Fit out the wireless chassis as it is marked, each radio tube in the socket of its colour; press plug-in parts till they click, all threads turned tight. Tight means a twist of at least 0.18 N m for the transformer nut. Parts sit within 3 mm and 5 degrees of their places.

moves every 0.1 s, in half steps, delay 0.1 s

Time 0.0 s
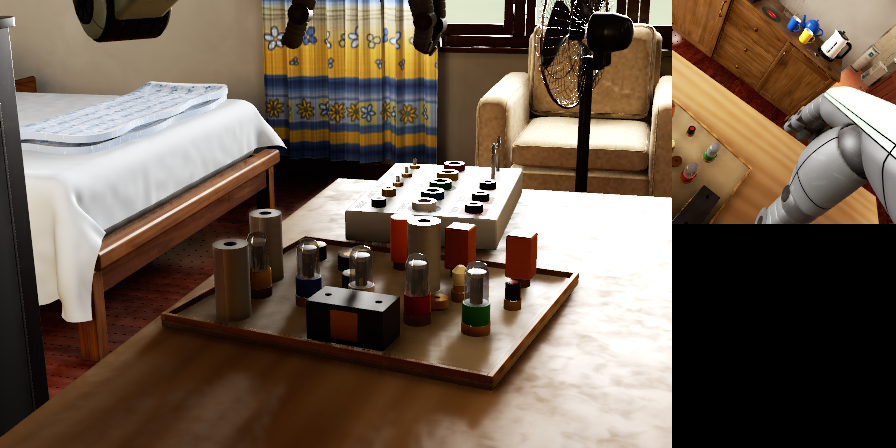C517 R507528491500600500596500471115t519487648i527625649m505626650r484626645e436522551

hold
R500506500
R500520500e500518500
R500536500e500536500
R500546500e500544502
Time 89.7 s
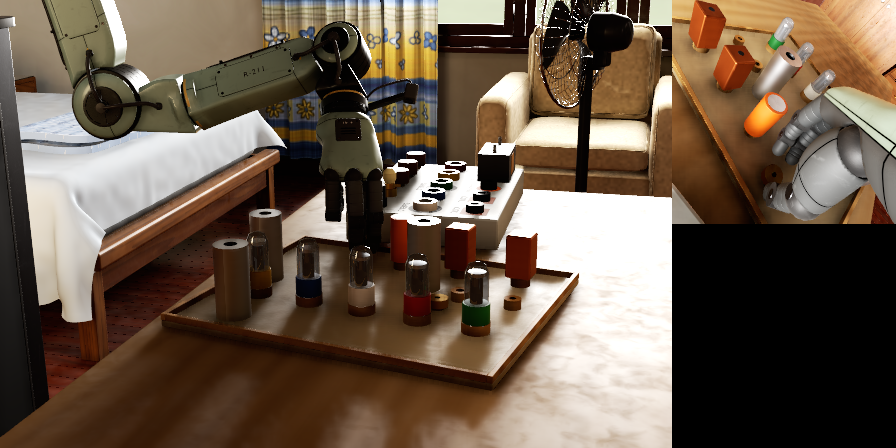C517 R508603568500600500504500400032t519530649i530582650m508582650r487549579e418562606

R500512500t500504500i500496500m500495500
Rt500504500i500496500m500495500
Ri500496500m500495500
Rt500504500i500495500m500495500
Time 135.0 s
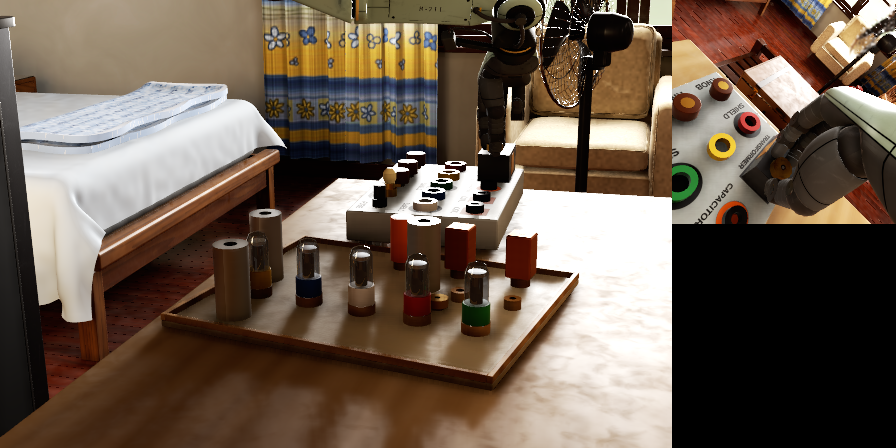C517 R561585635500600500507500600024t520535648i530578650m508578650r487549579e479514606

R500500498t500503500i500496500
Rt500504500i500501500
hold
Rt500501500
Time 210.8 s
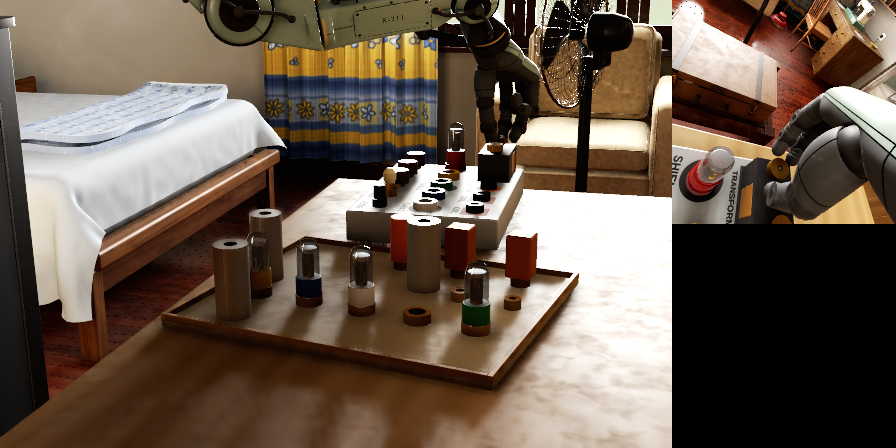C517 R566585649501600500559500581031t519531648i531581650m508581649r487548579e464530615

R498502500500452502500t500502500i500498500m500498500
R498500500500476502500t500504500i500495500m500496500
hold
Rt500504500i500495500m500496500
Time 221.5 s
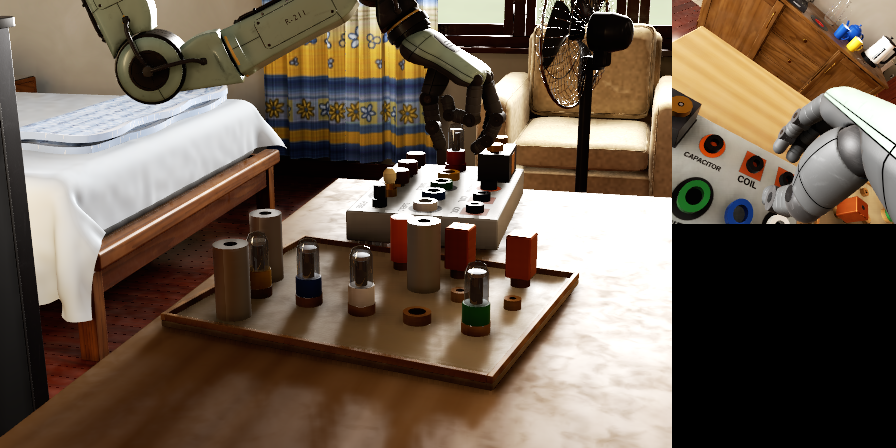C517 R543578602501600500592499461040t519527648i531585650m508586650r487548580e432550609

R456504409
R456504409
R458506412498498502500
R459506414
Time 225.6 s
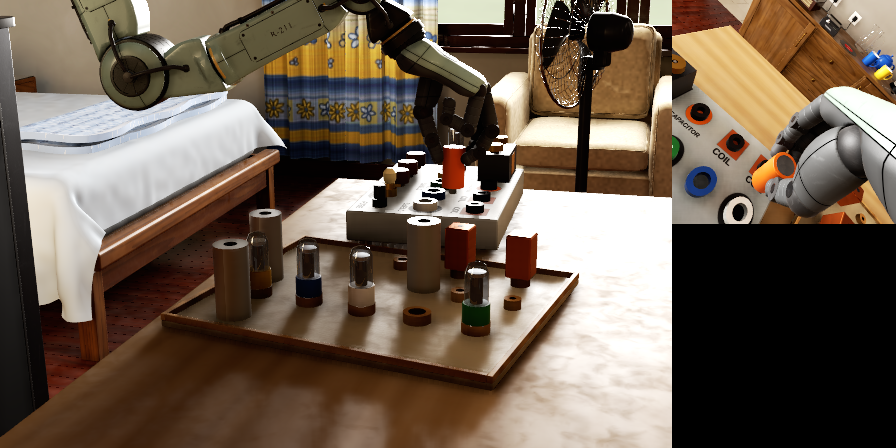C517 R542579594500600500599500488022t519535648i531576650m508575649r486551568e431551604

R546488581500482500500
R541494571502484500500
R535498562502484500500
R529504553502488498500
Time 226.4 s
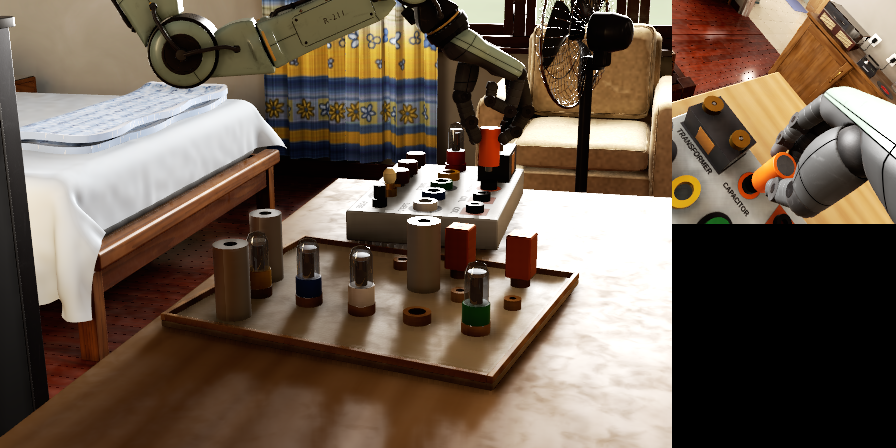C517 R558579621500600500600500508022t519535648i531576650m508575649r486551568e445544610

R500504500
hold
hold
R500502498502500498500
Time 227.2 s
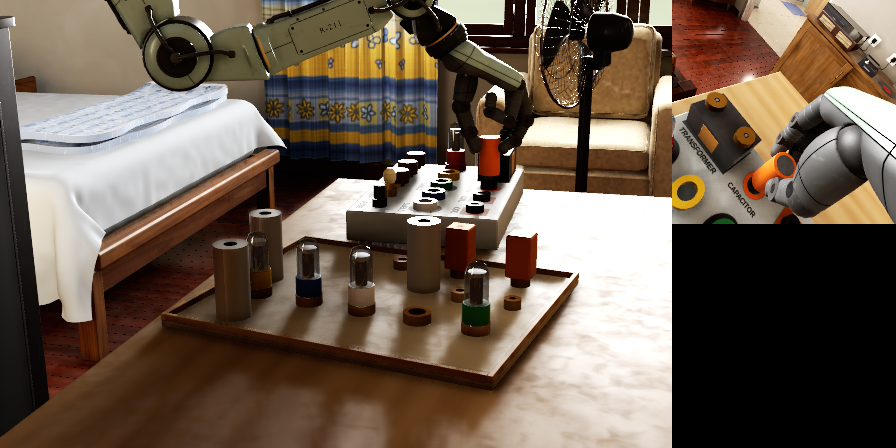C517 R558582621502600503600498508022t519535648i531576650m508575649r486551568e443545610

R500510500
R498512500
R498516498
hold
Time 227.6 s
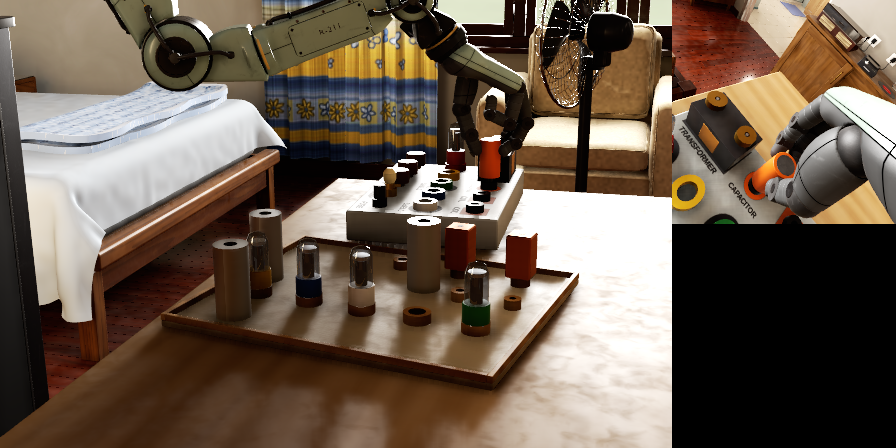C517 R558583621502600503600497508022t519535648i531576650m508575649r486551568e443545610

hold
R500512500
hold
hold
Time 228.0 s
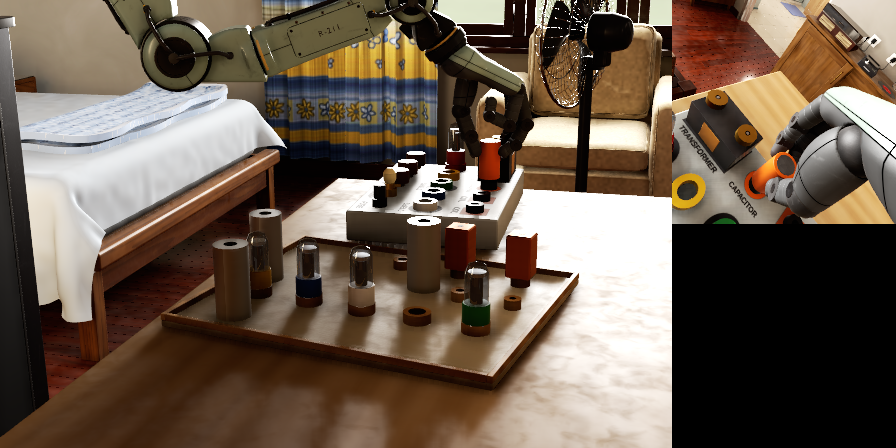C517 R558584621502600503600497508022t519535648i531576650m508575649r486551568e443546610

R500520500
R500528500
R498536500
R498544500
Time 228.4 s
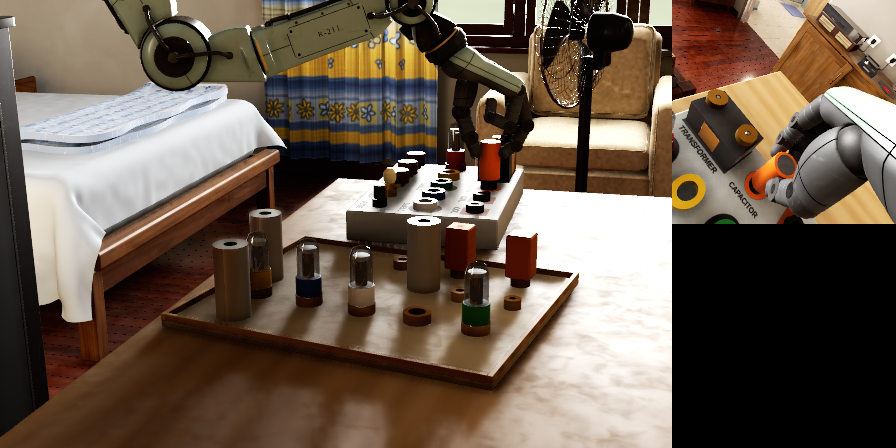C517 R558584621503600503600497508022t519535648i531576650m508575649r486551568e443545610

R498550498
R498554498
R498542500
hold
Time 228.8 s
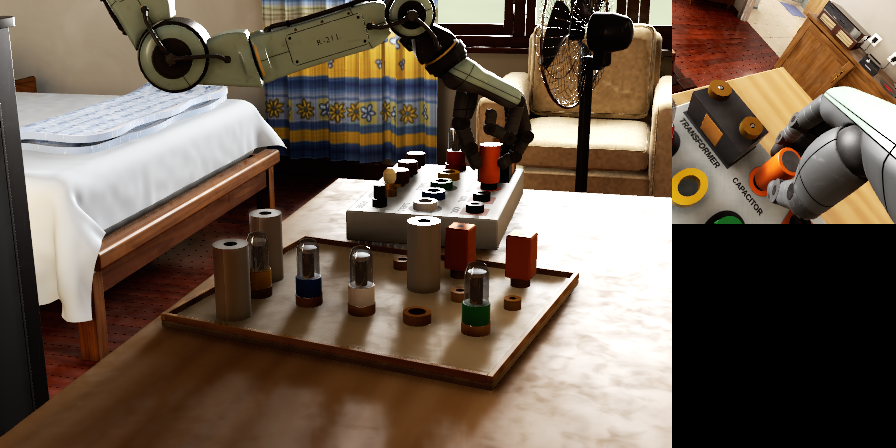C517 R558589621503600503600497508021t515535647i531576650m508573648r486551568e442546610

hold
hold
R497512505
R497506505
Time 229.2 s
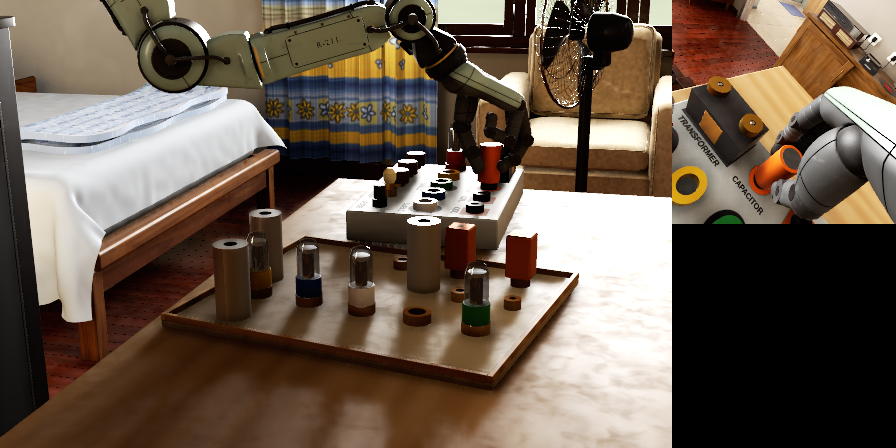C517 R558590621503600503600497508019t513536647i531576650m508572648r486551568e442546610

R497506505
hold
R497506505500498500500
hold
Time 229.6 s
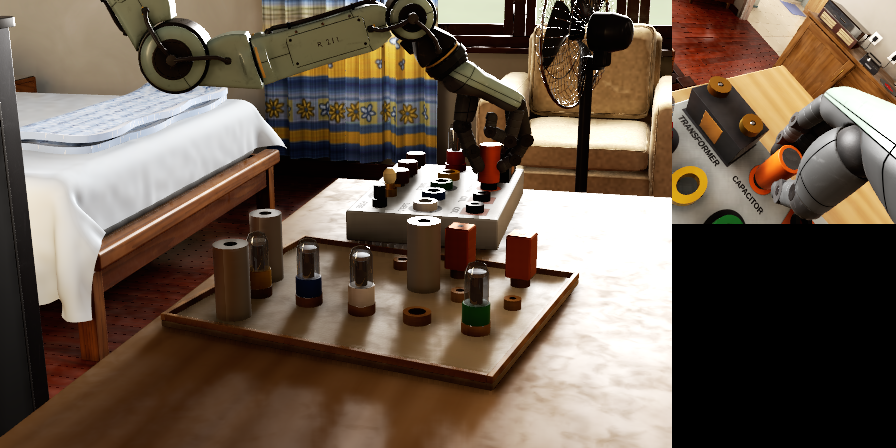C517 R558590621503600502600497508019t513536647i531576650m508572648r486551568e442546610

hold
R497504505t507526492i498486496m499490496r500501500
Rt502509498i499495499m500497499r500501500
Rt500499500i499500500m501500500r500499500
R499502504i500501500m500501500r500499500
Rt501499500m500501500
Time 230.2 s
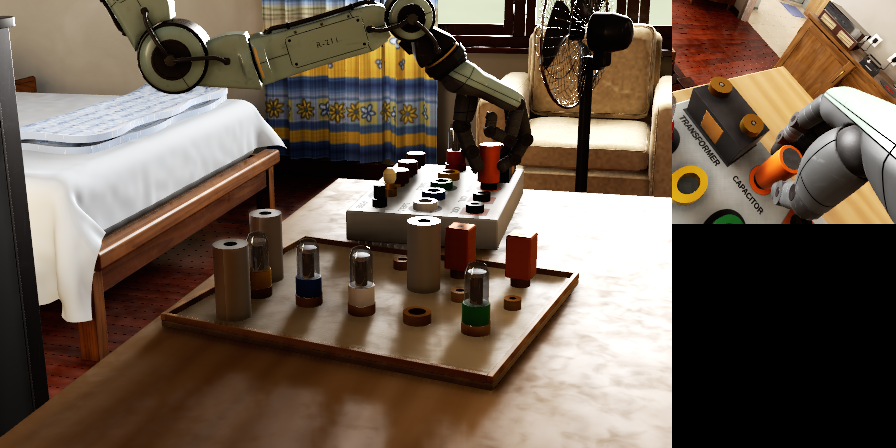C517 R558589621503600502600497509022t512535647i531578650m508573648r487551568e441546610

R499500504i500500499m500501500
Rt501498500i500502500m500503500
R498494502t503493500i500507499m500509500r500499503
R498480502t506492501i500507500m500511501r500499506
R500464500t505495501i500504500r500497508
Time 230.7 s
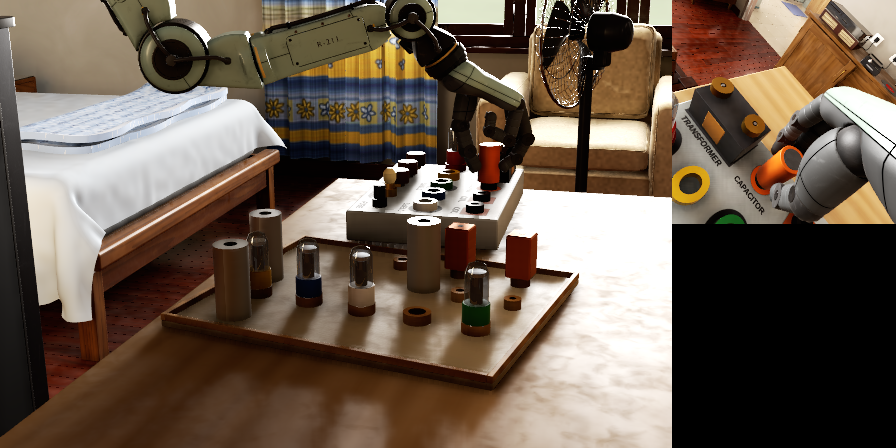C517 R558589621502600503600497509030t513531647i531581650m508578648r487550568e441546610

R501450494t503499501m500503501r500499507
R500444480500502502500t502500501i500501501r500500505
R498454449500508502500i500501500r500500503
R499470421498514502500r500500502
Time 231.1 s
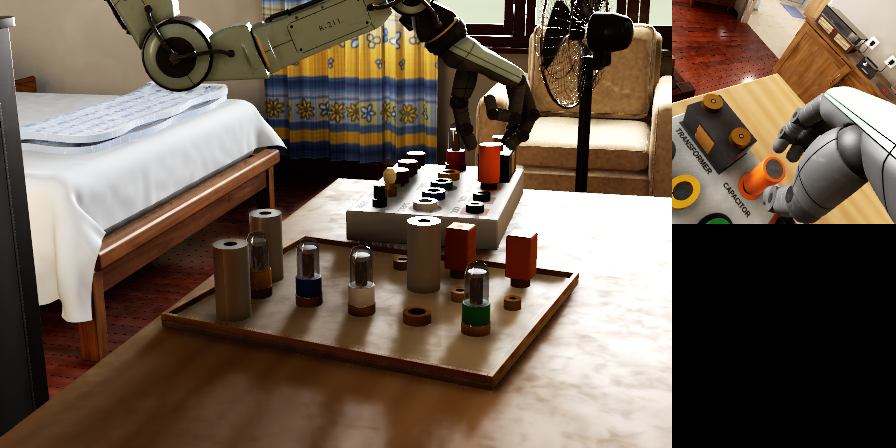C517 R557579619502600503600497508041t519526648i531586650m508586650r487548577e443545609

R499486404498518502500
R501496400500520500500r500500501
R501502400500520500500
R499506402498522502500
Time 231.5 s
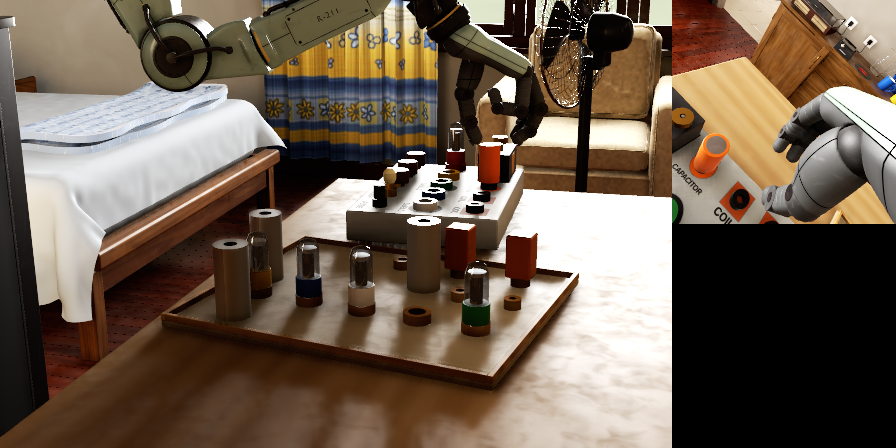C517 R557575600502600502600498495041t519526649i531586650m508586650r487548579e444545603

R499508400498522502500
R499510400498520500500
R499508400498520500500
R499508402496522501500
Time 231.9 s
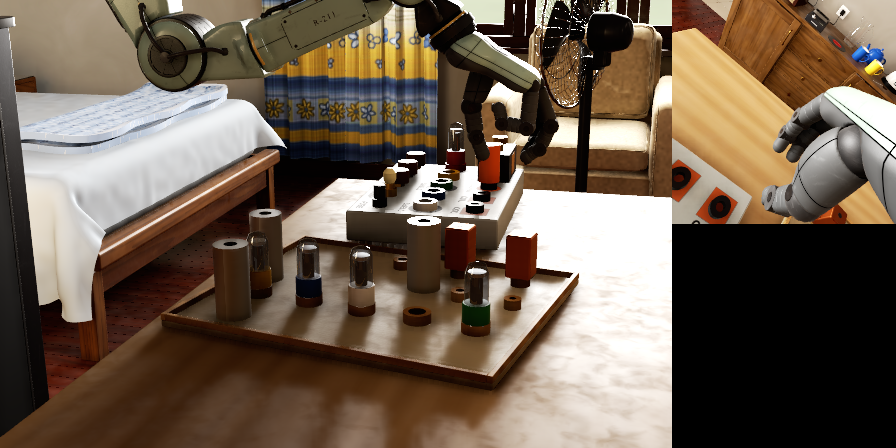C517 R557576577501600502598499479041t519526649i531586650m508586650r487548580e445544597

R499510404496520501500
R500512406498518500500
R499512414498518500500
R500512427498516500500
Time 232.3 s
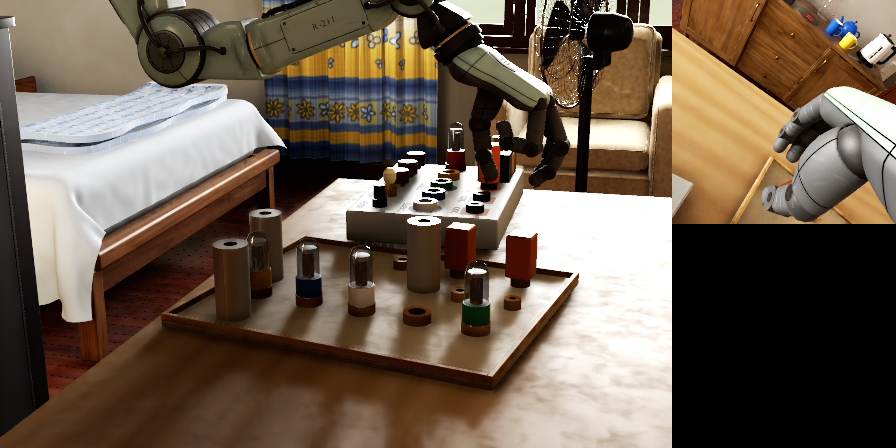C517 R557579556500600501594500465041t519526649i531586650m508586650r487548580e447541590

R500512439498512500500
R499512451498508500500
R498518470
R499520484
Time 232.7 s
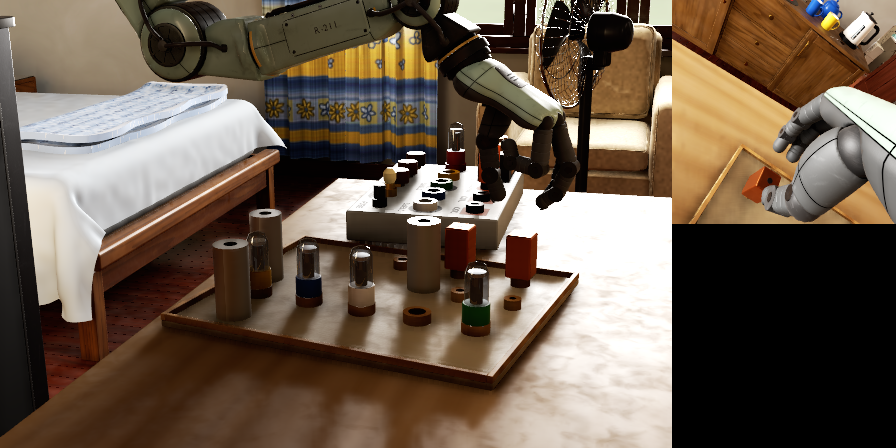C517 R556582541500600500590500456041t519526649i531586650m508586650r487548580e450538585

R501512494
hold
hold
R501514504500504500500
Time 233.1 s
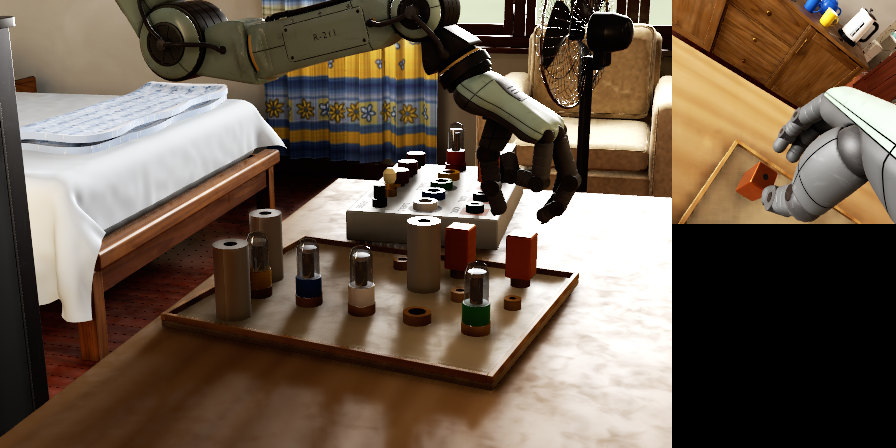C517 R556584539500600500590500456041t519526649i531586650m508586650r487548580e450538584

R503528504500506500500
R502538502500504498500
R500540502500502498500t500503500i500499500m500499500
R498536500500502500500t500506500i500496500m500495500
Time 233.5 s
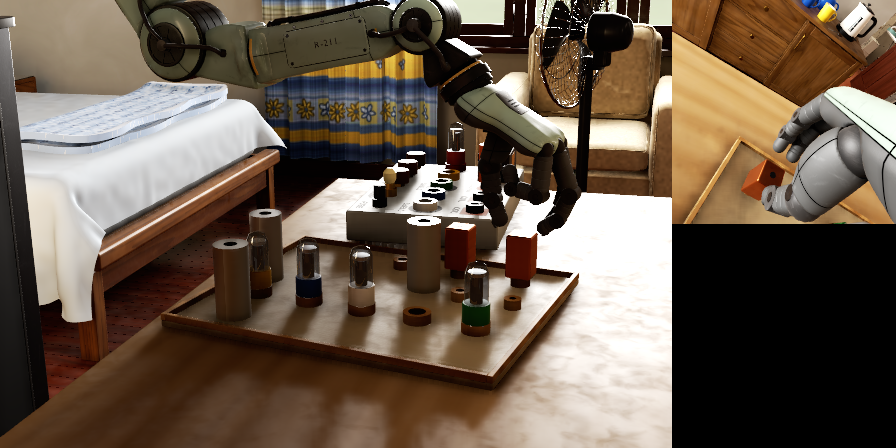C517 R557590539500600500588500453041t519526649i531586650m508586650r487548580e449539585

R500526500i500496500
R500514500t500505500i500496500m500495500
Rt500505500i500496500m500495500
Rt500500499i500496500m500500501
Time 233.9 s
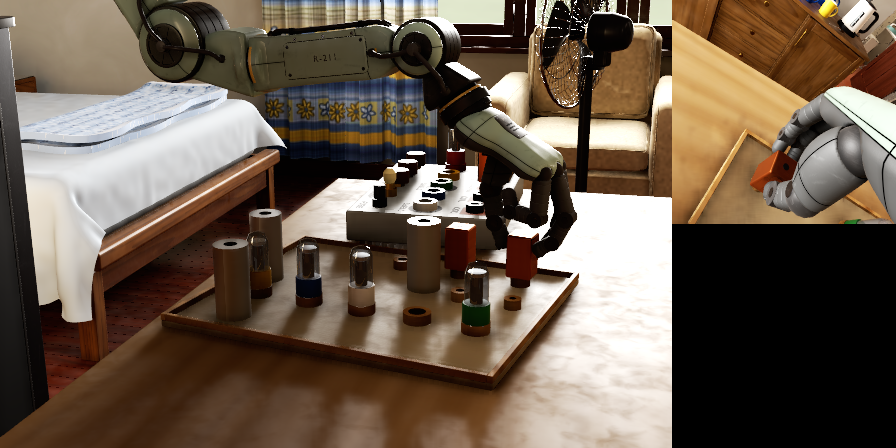C517 R557596540500600500588500452031t520532649i531582650m508581650r487548580e449539585

Rt500499499i500499500m500501500
Rt501518495i499494498m500492497r500500498
Rt503535489i498486496m499484494r500500496
Rt505545481i497479493m499478490
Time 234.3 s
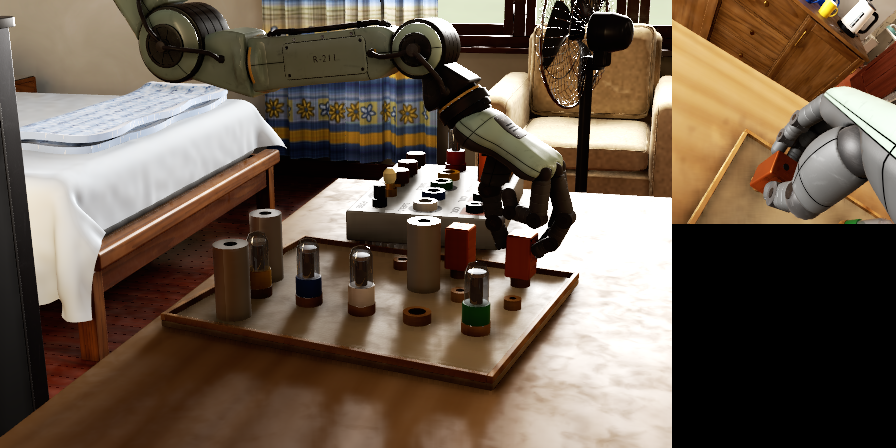C517 R557596540500600500588500452028t519533648i531580650m508580650r487548579e449539585

Rt505543482r500500496
R500500500r500500497
Rr500500497
Rr500501497
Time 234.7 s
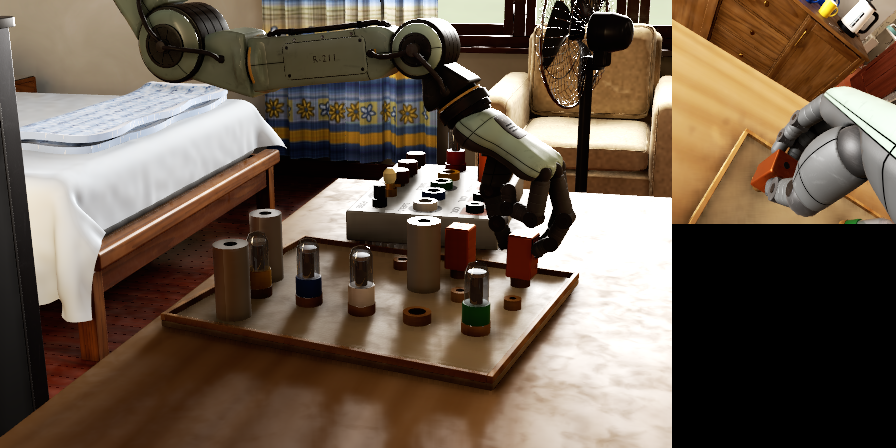C517 R557596540500600500588500452025t519535648i531580650m509580650r487548574e449539585

hold
Rr500501497
hold
Rr500501497
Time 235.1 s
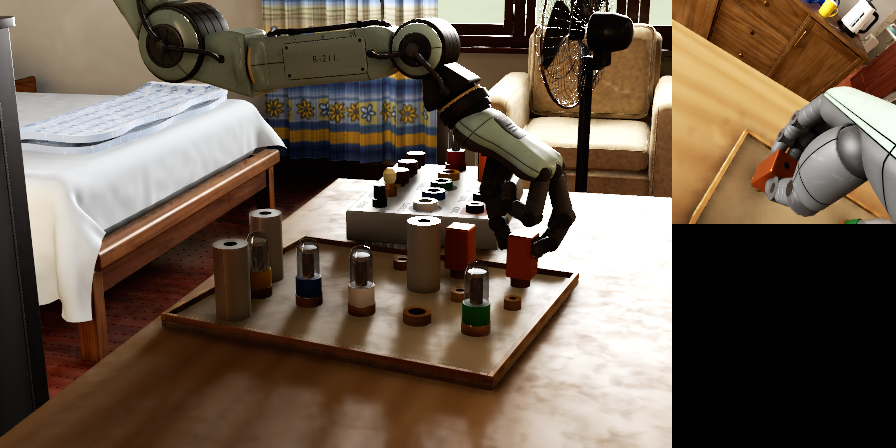C517 R557596540500600500588500452025t519535648i531580650m509580650r487549571e449539585

R500498500
R500484500
R499468504r500502499
R497464525500498500500
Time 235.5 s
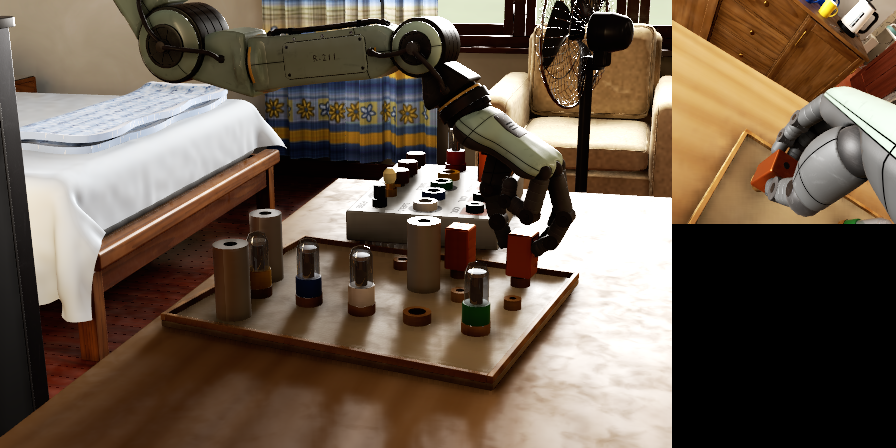C517 R557594540500600500588500452025t519535648i531580650m509580650r487550568e449539585

R491468549500496500500
R487470570500492500500
R486472582500488500500
R485476589500488502500
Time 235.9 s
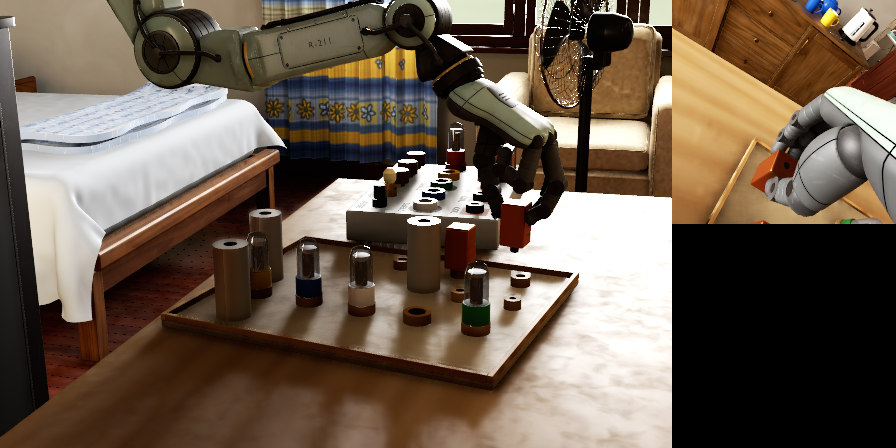C517 R555587549501600500589499455025t519535648i531580650m509580650r487552567e446542589

R483478591500488502500
R485478591500488500500
R484482587502488500500
R485486578502488502500
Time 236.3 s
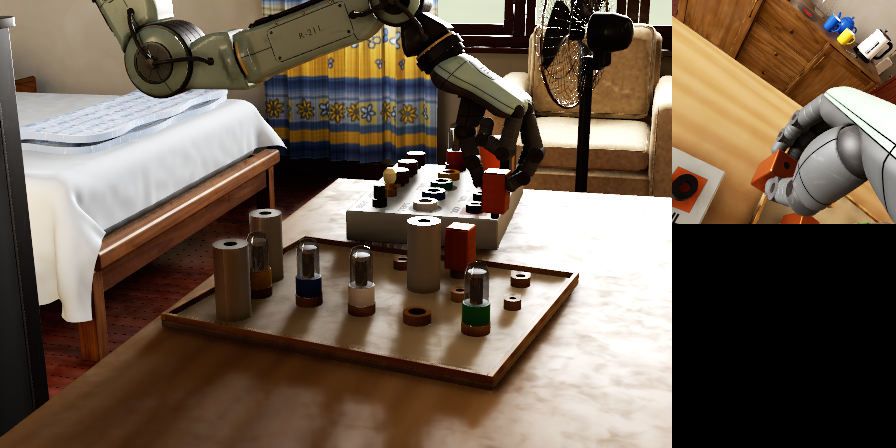C517 R552582569501600499593499464025t519535648i531580650m509580650r487552567e440546597

R489488569502490502500
R491494559500492502500
R491500547
R494508530502498500500
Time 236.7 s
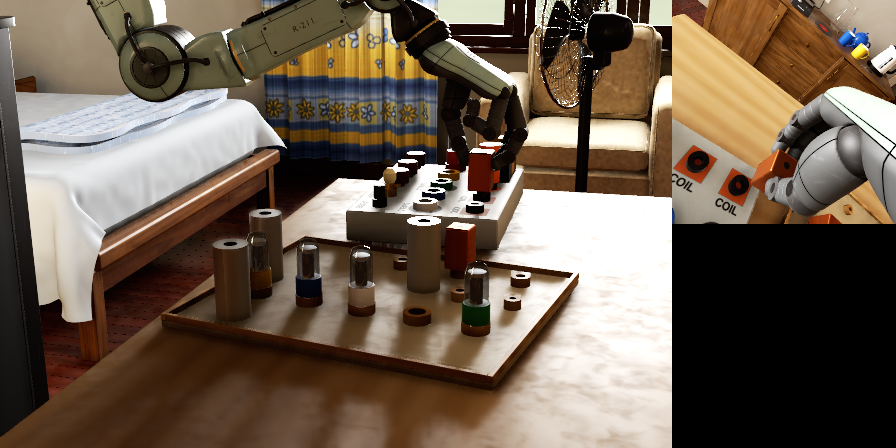C517 R549579585500600499596499471025t519535648i531580650m509580650r487552567e437548602

R497514515502498500500
R499512504
hold
hold
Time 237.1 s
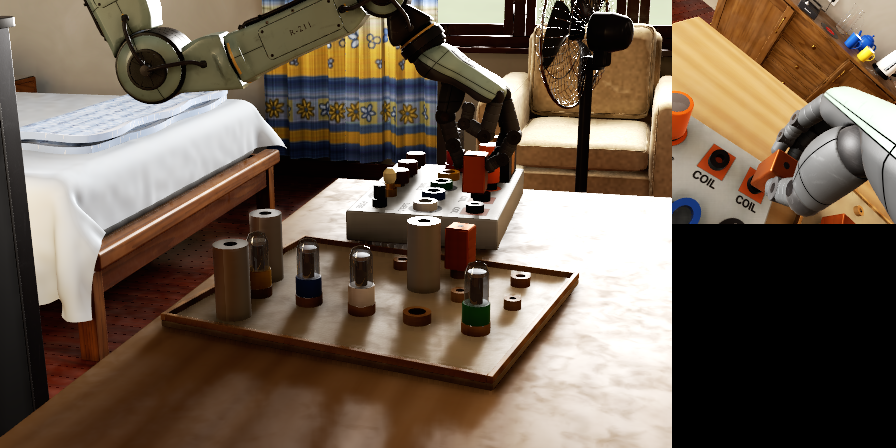C517 R548581589500600500596500472025t519535648i531580650m509580650r487552567e436549603

hold
R498502500500500498500
R498506498499500496500
R500508498
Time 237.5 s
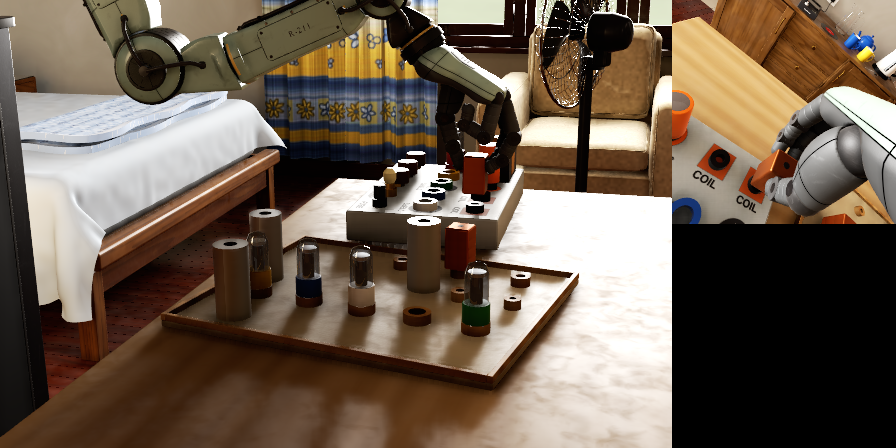C517 R548582589501600500596499472025t519535648i531580650m509580650r487552567e435549603

R500508500500500498500
R500508500
R500508500
hold
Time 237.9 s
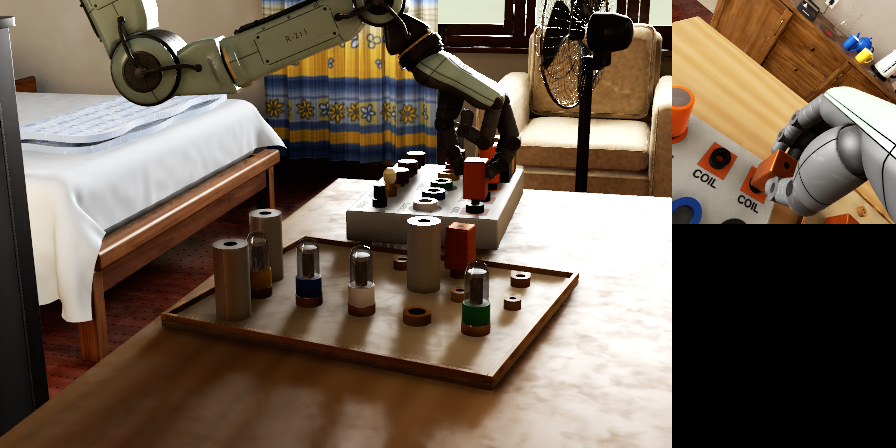C517 R548584589503600499596497472025t519535648i531580650m509580650r487552567e434550604

Rt506542482i497478493m498477490
hold
hold
R500510500
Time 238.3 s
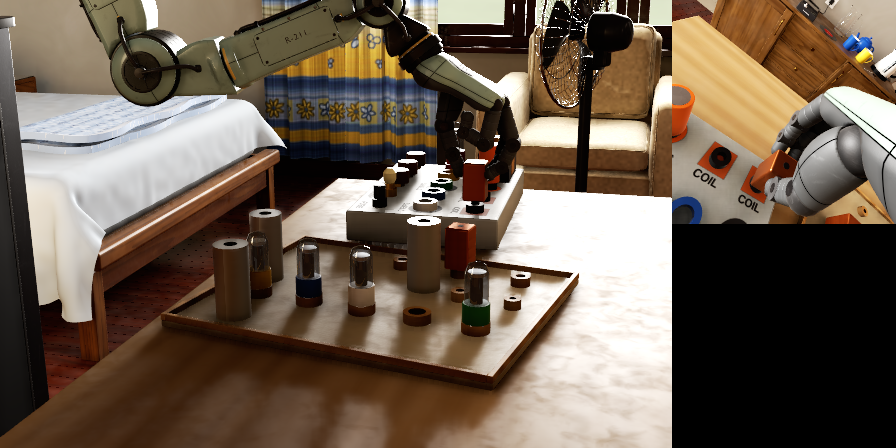C517 R548584589503600499596497472025t520535649i531579650m508579650r487552567e434550604

R500520500
R498524500
R498530500
R498540500
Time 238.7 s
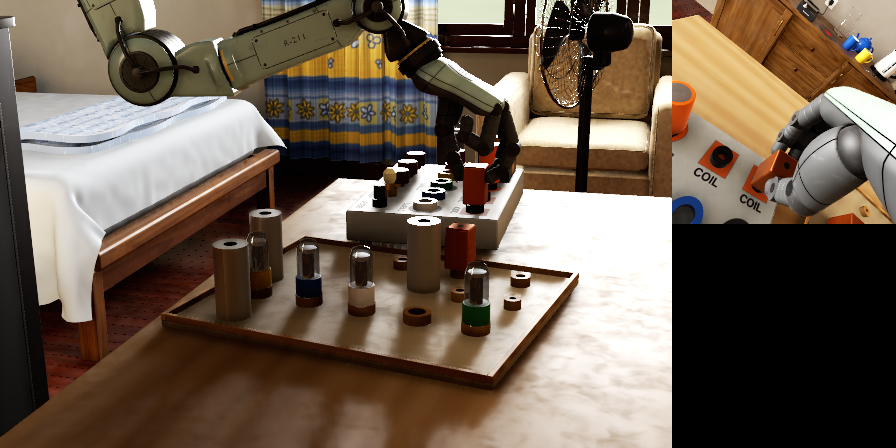C517 R548586589504600499596496472025t520535648i531579650m508579650r487552567e433550604

R498546500t505543481i497479493m499479491
R500546500
hold
hold
R498532500
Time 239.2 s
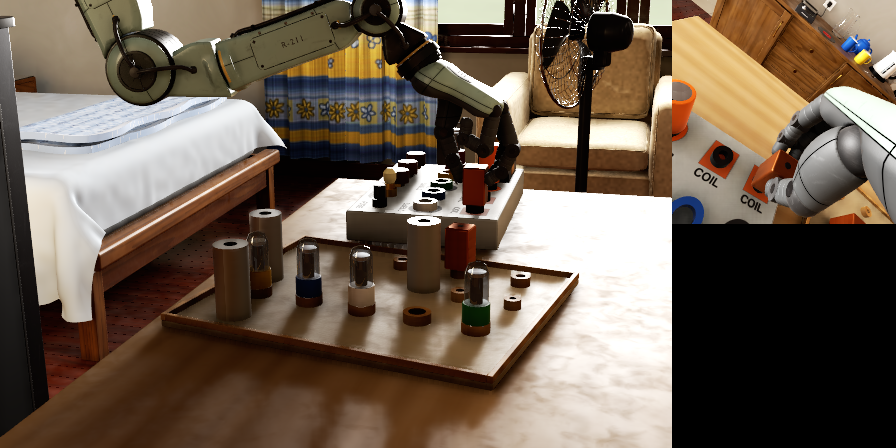C517 R548586589505600499596495472025t519535648i530579649m507579649r487552567e433550604

R498518500
R498506500
R498494500
R498494500
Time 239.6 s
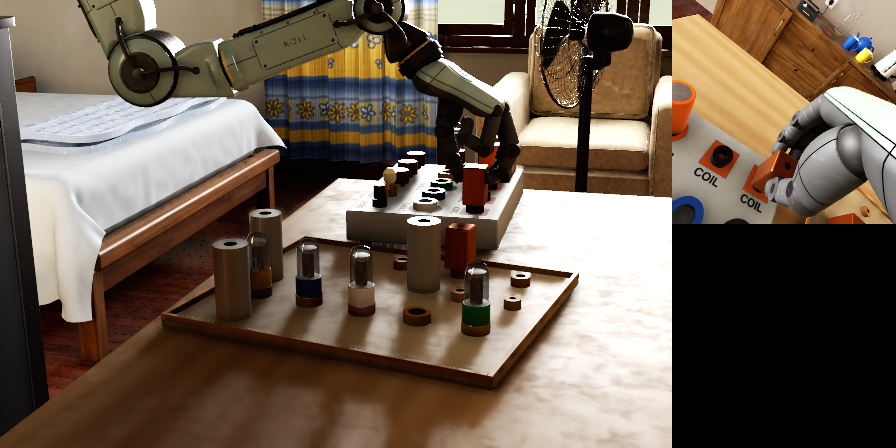C517 R548586589503600500596497472025t519535648i530579650m507579649r487552567e433550604

R498494500
hold
hold
Rt502523493i499489497m500489496
R498496500t500501500i500499500m500499500
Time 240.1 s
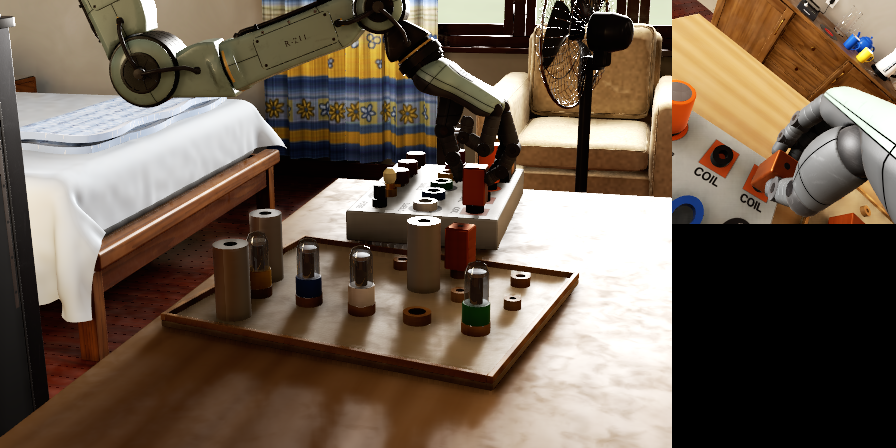C517 R548586589503600499596497472026t519535649i530579650m507579650r487552567e433550604

R498498500t500499500i500501500m500501500
hold
R500500500t500500499i500500499
R500502500t500499500i500500499m500500499
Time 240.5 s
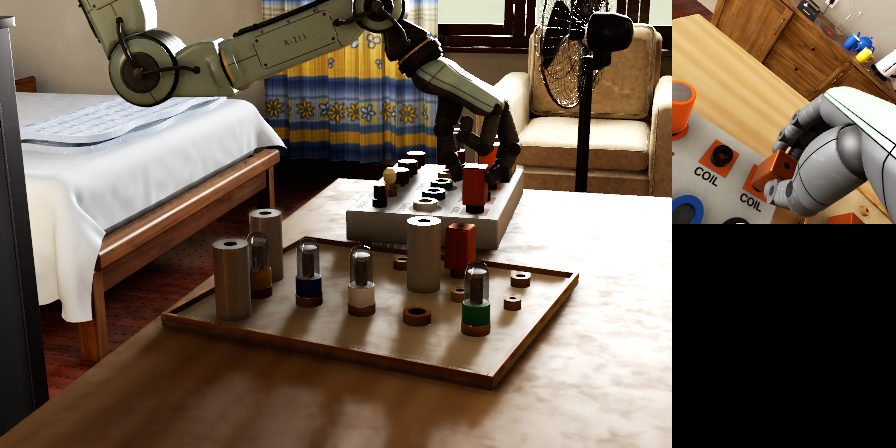C517 R548586589503600499596497472030t519533649i530582650m507582650r487552567e433550604

Rt500495500i500504500m500504500r500500501
Rt500492500i500507501m500507500r500498505
R500486500t500495500r500499506
R499468496i500502500m500501500r500499506
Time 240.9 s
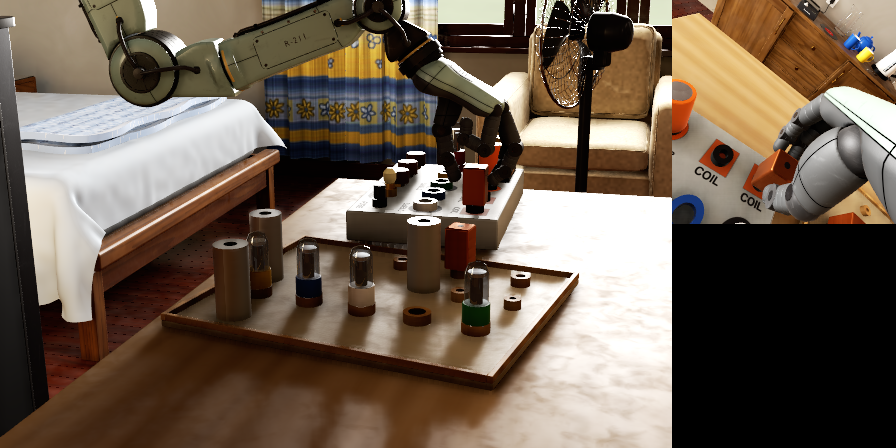C517 R548586589502600499596498472042t519526649i531587650m508587650r487551570e433550604

R495462476i500498500r500499506
R491468453500504500500m501499500r500498505
R484480430500510502500r500498504
R481492412500512502500
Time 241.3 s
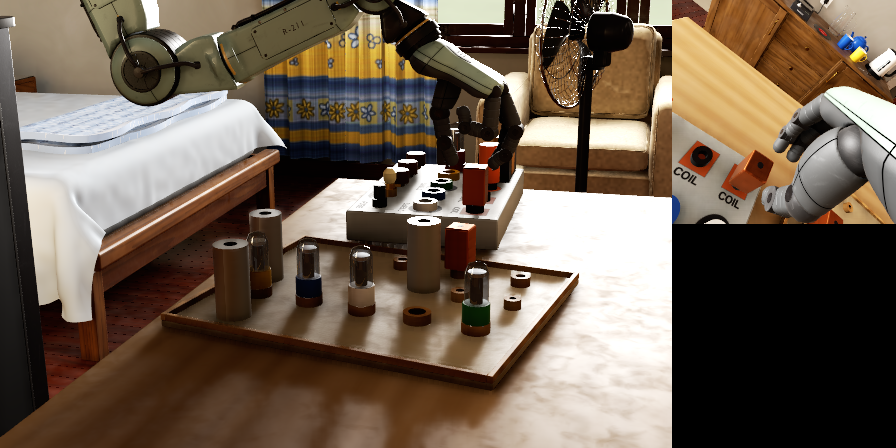C517 R546578582503600499595497470042t519526649i531586650m508587650r487549578e434549602

R479502406500514502500
R480508408500514502500r500500501
R482510418500514502500
R486510427500512502500
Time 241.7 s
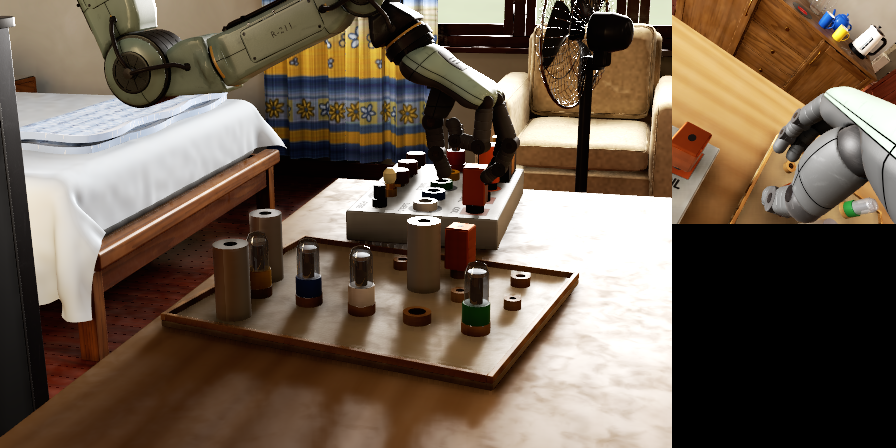C517 R541579562501600500592499460042t519526649i530586650m508587650r487548579e434549596

R488512441498508502500
R489516453498506500500
R492520471
R495522487
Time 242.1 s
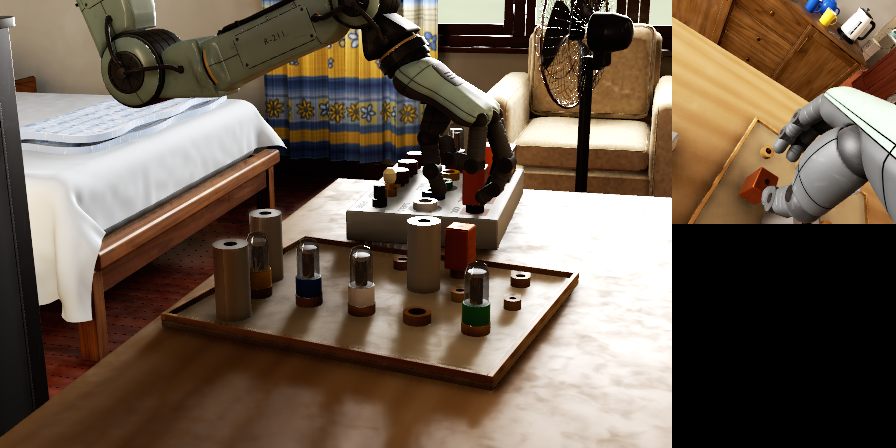C517 R539582549500600500589500455042t519526649i530586650m508587650r487548580e434548592

hold
R500504500
hold
hold
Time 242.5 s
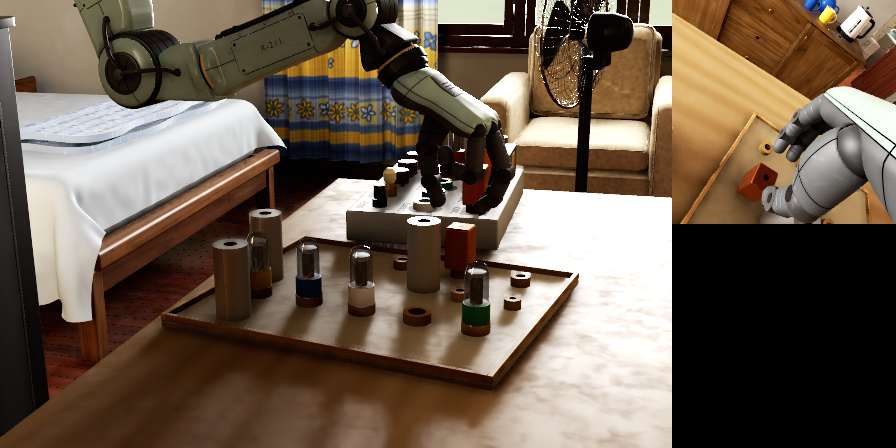C517 R538584548500600500589500455042t519526649i530586650m508587650r487548580e433548592

R500514502
R500528502500500502500
R500538502
R502540500t500502500i500497500m500498500
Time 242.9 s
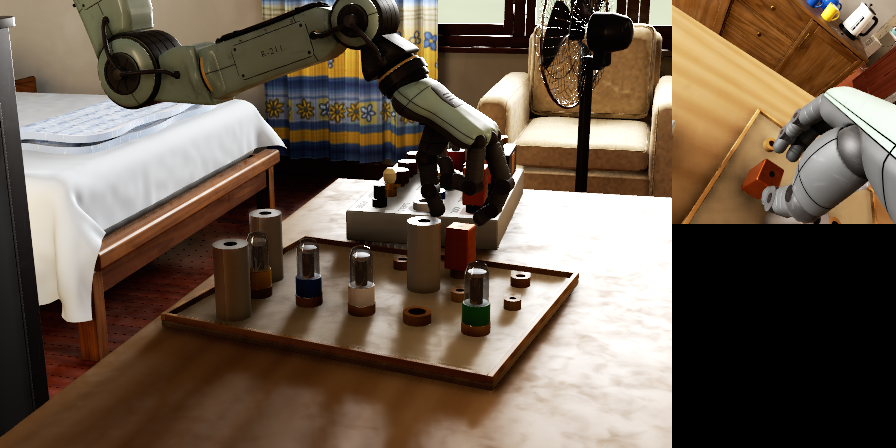C517 R539588549500600500589500455042t519526649i530586650m508587650r487548580e433549592

R500536500t500505500i500494500m500495500
R498526500i500494500
R500514500t500504500i500494500m500495500
R500504500t500504500i500494500m500495500
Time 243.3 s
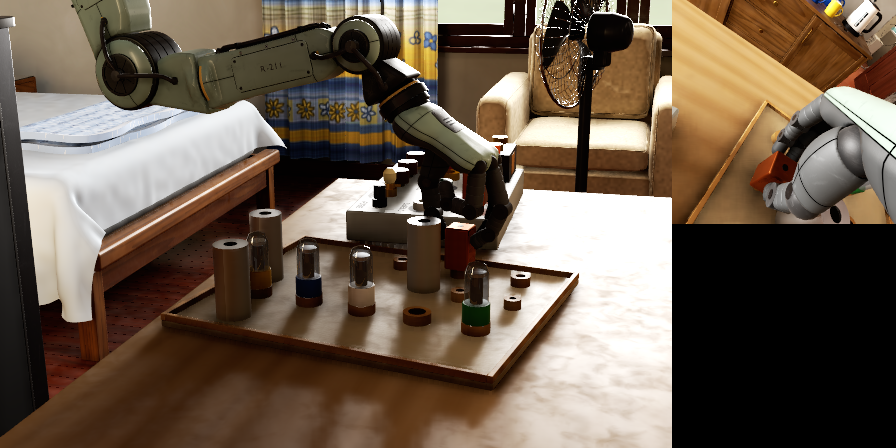C517 R538596549499600500589501455032t519530649i531580650m508582650r487548580e432549593

Rt500501500i500499500m500495500
Rt501508498i500495498m500497498
Rt502525493i498487496m499490496r500500497
Rt504540485i497480493m499483492r500500496
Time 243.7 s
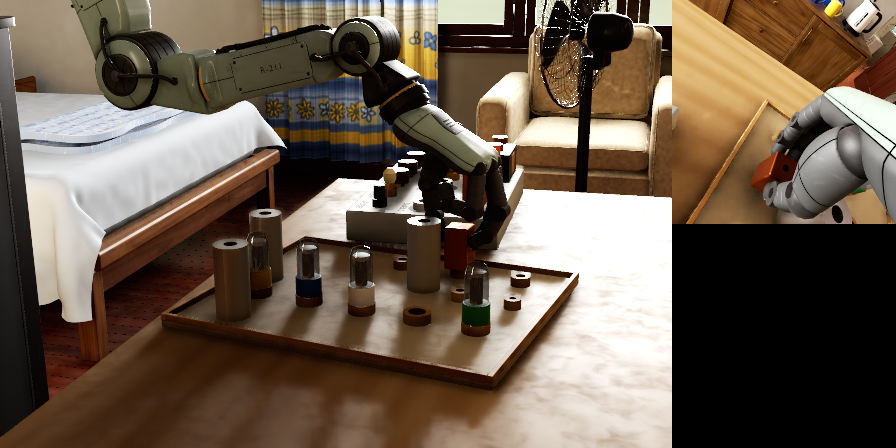C517 R539596549500600500589500455028t519531649i531577650m509579650r487548580e432549593

R500496500t505543482i497478492m499481492
R500480502t506543481i497476491m499479491r500500497
R501464506t506542482r500500497
R507452525r500500497
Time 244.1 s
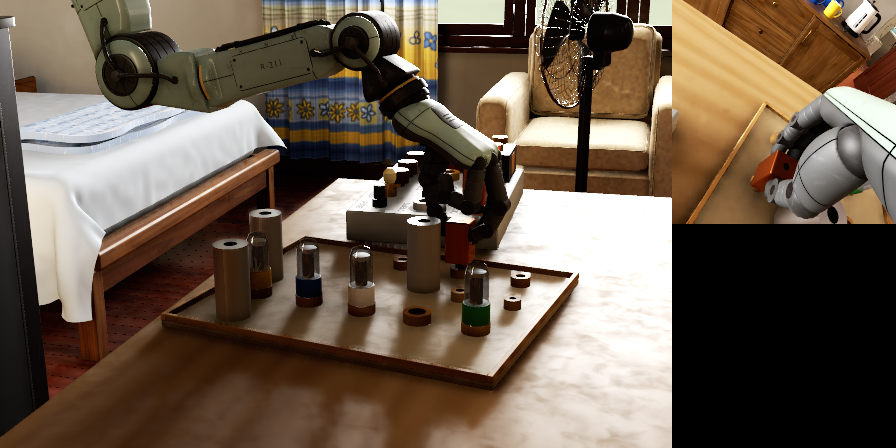C517 R539593549500600500589500455025t519534648i531577650m509579649r487548575e432549593

R511446547500498500500r500501497
R517442566500494500500r500501497
R519440578500494500500
R521438584500494502500r500501497
